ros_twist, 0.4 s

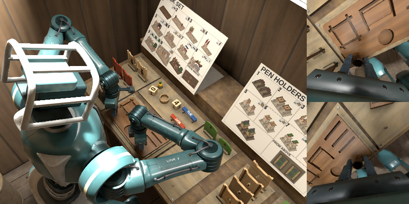R 285 -62 55, 0 0 -100, -59 -81 0, 34. L 307 147 56, -1 -1 -100, -74 -67 2, 34. Base. Camera -95 -573 1191, 40 45 -80, 74 -67 -1

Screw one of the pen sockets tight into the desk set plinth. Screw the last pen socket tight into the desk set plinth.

right_twist: {linear: {x: -0.001, y: -0.001, z: 0.001}, angular: {x: 0.00, y: 0.00, z: 2.25}}
right_gripper: {position: 0.034}
left_twist: {linear: {x: 0.000, y: 0.000, z: 0.001}, angular: {x: 0.02, y: 0.03, z: 2.25}}
left_gripper: {position: 0.034}
cmd_vel: {linear: {x: 0.000, y: 0.000}, angular: {z: 0.000}}
